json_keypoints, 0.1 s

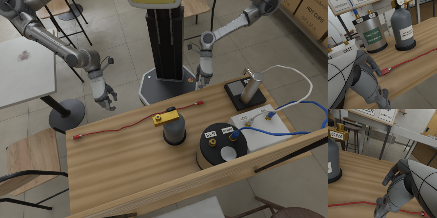R 570 -134 167, 9 34 -94, 98 14 14, 20, tips 16 25 122, 17 76 124, 7 47 80, -11 44 71. L 338 248 59, 27 -21 -94, -92 -34 -19, 20, tips 16 -25 122, 17 -77 123, 7 -47 80, -11 -43 71. Base. Camera 946 222 917, -44 -14 -88, -16 98 -8
{"right": {"points": [559.4, -174.3, 279.3, 549.9, -136.9, 163.9, 589.5, -131.1, 169.6], "thumb": [15.6, 25.3, 121.8], "index": [17.3, 76.2, 123.5], "middle": [7.1, 47.4, 79.9], "ring": [-11.0, 43.7, 71.2]}, "left": {"points": [305.7, 272.8, 172.3, 319.3, 241.0, 55.6, 356.6, 254.7, 63.2], "thumb": [15.5, -25.1, 122.0], "index": [17.3, -76.6, 123.3], "middle": [6.9, -46.7, 80.3], "ring": [-10.7, -43.2, 71.0]}, "base": [0.0, 0.0, 0.000]}

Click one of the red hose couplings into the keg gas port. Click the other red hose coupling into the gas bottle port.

{"right": {"points": [558.7, -172.7, 280.0, 549.4, -135.7, 164.5, 588.9, -129.9, 170.2], "thumb": [15.8, 25.3, 121.6], "index": [17.8, 75.4, 122.8], "middle": [7.1, 47.6, 79.4], "ring": [-10.9, 43.8, 70.9]}, "left": {"points": [305.1, 274.2, 172.0, 318.9, 241.9, 55.5, 356.1, 255.6, 63.1], "thumb": [15.8, -25.7, 121.9], "middle": [6.9, -46.7, 80.4], "ring": [-10.7, -43.2, 70.4]}, "base": [11.1, -30.0, -0.026]}
